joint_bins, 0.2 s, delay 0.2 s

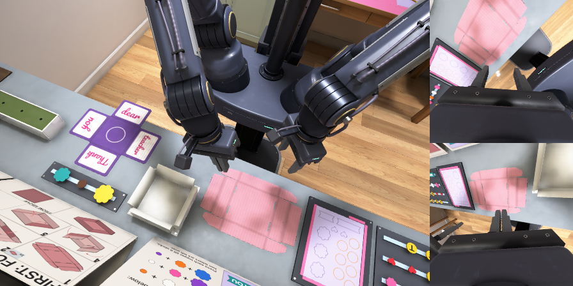R joints -6 30 15 106 -7 44 25, 425 -25 197, 0 39 -92, 0 -92 -39, 2. L joints -21 16 3 122 -24 53 -14, 336 120 198, -1 0 -100, -81 -58 1, 56. Torso joints 543. Base. Camera 694 9 745, -50 -12 -86, -36 93 9

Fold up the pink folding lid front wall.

133 156 136 123 134 101 119 0 128 147 128 143 108 100 114 129 128 128 128 128
